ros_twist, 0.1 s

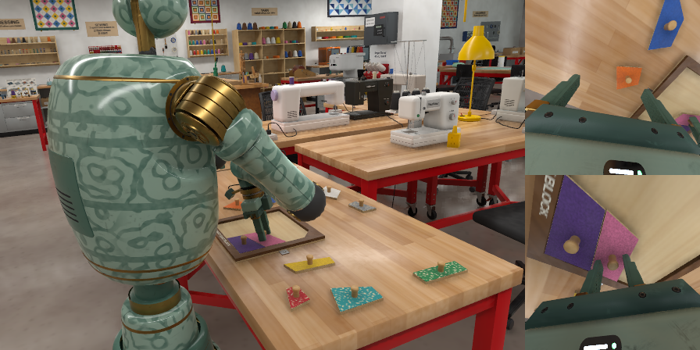R 349 -13 32, 12 -17 -98, 84 54 1, 36. L 485 336 135, 1 0 -100, 0 -100 0, 110. Base. Camera -330 -869 547, 60 75 -29, 77 -64 -5

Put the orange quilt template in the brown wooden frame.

right_twist: {linear: {x: 0.002, y: 0.000, z: 0.058}, angular: {x: 0.00, y: 0.00, z: 0.00}}
right_gripper: {position: 0.036}
left_twist: {linear: {x: 0.000, y: 0.000, z: 0.000}, angular: {x: 0.00, y: 0.00, z: 0.00}}
left_gripper: {position: 0.110}
cmd_vel: {linear: {x: 0.000, y: 0.000}, angular: {z: 0.00}}
